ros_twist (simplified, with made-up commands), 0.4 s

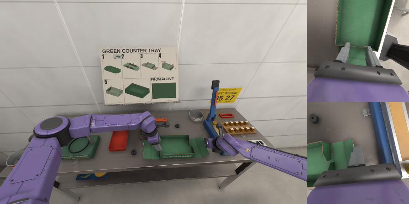R 551 -264 32, 57 11 -82, 15 -99 -3, 0. L 487 26 51, 5 -31 -95, -99 -16 0, 49. Base. Camera 133 10 627, 79 10 -60, 13 -99 0

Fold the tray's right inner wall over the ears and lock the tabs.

right_twist: {linear: {x: -0.013, y: 0.069, z: 0.065}, angular: {x: 0.53, y: 0.08, z: 0.00}}
right_gripper: {position: 0.030}
left_twist: {linear: {x: 0.000, y: 0.000, z: 0.000}, angular: {x: 0.00, y: 0.00, z: 0.00}}
left_gripper: {position: 0.050}
cmd_vel: {linear: {x: 0.000, y: 0.000}, angular: {z: 0.002}}
